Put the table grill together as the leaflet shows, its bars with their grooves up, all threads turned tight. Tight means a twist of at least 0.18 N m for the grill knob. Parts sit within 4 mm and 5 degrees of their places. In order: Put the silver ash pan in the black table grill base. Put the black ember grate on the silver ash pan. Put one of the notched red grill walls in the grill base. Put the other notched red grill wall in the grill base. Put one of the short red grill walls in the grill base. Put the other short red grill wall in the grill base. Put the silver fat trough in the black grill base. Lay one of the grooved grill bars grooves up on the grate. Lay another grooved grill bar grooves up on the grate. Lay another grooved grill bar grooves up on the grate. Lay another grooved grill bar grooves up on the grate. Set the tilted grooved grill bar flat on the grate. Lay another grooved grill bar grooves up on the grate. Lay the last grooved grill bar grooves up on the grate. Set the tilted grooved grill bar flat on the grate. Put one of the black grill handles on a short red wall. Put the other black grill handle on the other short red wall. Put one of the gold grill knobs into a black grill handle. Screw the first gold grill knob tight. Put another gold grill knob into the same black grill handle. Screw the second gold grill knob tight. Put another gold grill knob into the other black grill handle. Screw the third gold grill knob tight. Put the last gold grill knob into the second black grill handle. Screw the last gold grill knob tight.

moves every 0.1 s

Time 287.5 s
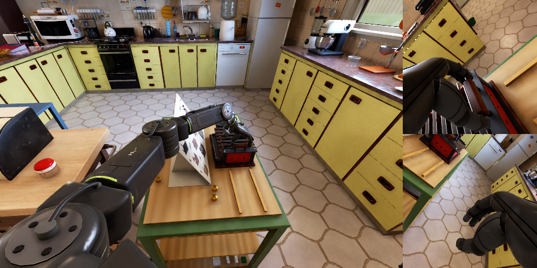C539 R609610266500599511502489599028t512519604i520559605m505560605r491534555l482532550e614556165 L546627389503600499400503493066t513501604i520422605m505422605r491464547l482465543e472573336 E536538

Lt500505500i500493500m500493500r500501504l500501503
Lm500495500r500501503l500501502
Lr501502503l501501504
L498496499r500501504l500500503
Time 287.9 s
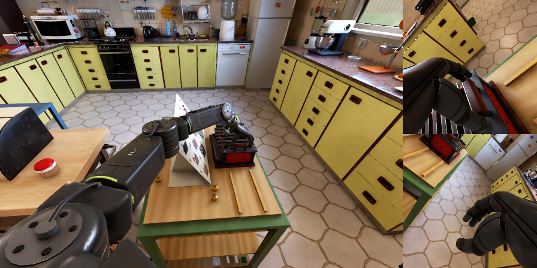C539 R609610266500599511502489599028t512519604i520559605m505560605r491534555l482532550e614556165 L546627389503600499400503493077t513505604i520416605m505416605r492466551l482466547e472573336 E536538

L498481499
L499463499r500499503l500500501
L499446498r500500502l501500501
L497438497500499500500e490469506
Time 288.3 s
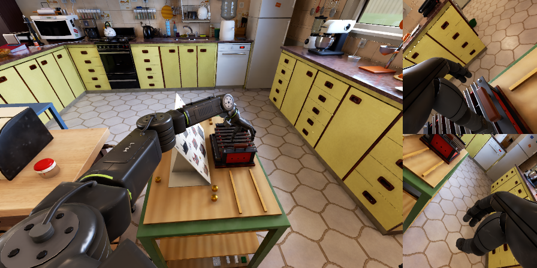C539 R609610266500599511502489599028t512519604i520559605m505560605r491534555l482532550e614556165 L546614389503600499400503493077t513506604i520416605m505416605r492466555l482466549e469568337 E536538

L485439491500497500500
L471448484500494499500l500501501
L455465476500491499500
L445479470499489499500
